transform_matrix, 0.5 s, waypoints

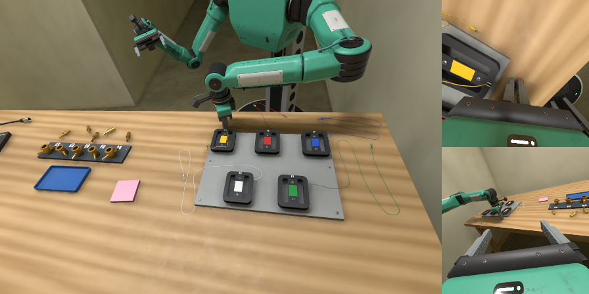R 574 -229 185, 39 91 -16, 90 -41 -14, 110. L 604 233 12, 0 1 -100, -56 -83 0, 6. Camera 1005 724 586, -40 -55 -74, -71 70 -13
right matrix: 0.194 0.901 0.389 0.574 0.085 -0.410 0.908 -0.229 0.977 -0.143 -0.156 0.185; gripper: 0.110
left matrix: 0.831 -0.556 -0.001 0.604 -0.556 -0.831 0.006 0.233 -0.004 -0.005 -1.000 0.012; gripper: 0.006

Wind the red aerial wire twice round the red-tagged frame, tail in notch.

right matrix: 0.194 0.901 0.389 0.574 0.085 -0.410 0.908 -0.229 0.977 -0.143 -0.157 0.185
left matrix: 0.832 -0.555 0.002 0.617 -0.555 -0.832 0.003 0.211 0.000 -0.003 -1.000 0.008; gripper: 0.008
